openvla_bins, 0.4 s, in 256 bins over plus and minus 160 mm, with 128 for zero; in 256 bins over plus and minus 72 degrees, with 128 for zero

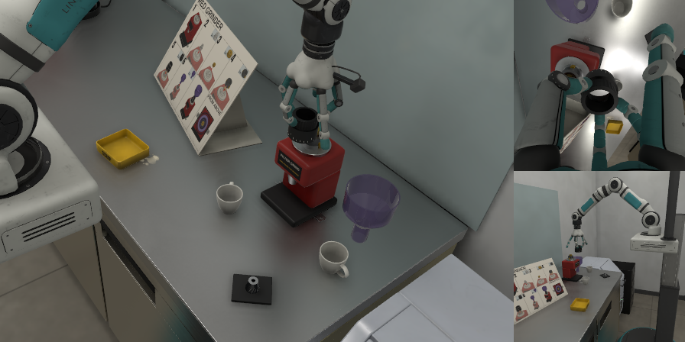R 102 -117 1161, -9 75 66, -100 -8 -6, 47, tips 0 -31 146, 100 -33 140, 19 25 147, -18 26 146, -91 -30 145. Base. Camera 975, 9 -75 -66

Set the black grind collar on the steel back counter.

110 158 120 125 149 147 52 128 128 128 128 128 128 128 128 128 128 128 128 128 128 128 128 128 128
